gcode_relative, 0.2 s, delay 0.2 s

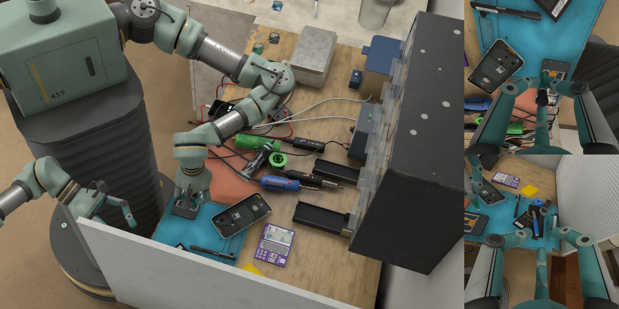R 411 -30 141, 71 50 -50, 49 -86 -15, 36, tips 0 -26 146, 23 13 147, -22 12 146. L 381 178 94, 0 0 -100, -12 -99 0, 7, tips 0 14 146, 10 -5 147, -8 -4 146. Base. Camera 1015 -79 1259, -50 29 -82, 48 87 1

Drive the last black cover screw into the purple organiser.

T1 G91 G1 X0.0 Y0.0 Z0.0 A0.0 B0.0 C0.0 S35.7
T2 G91 G1 X-1.1 Y0.2 Z-1.4 A0.0 B0.0 C11.5 S17.6
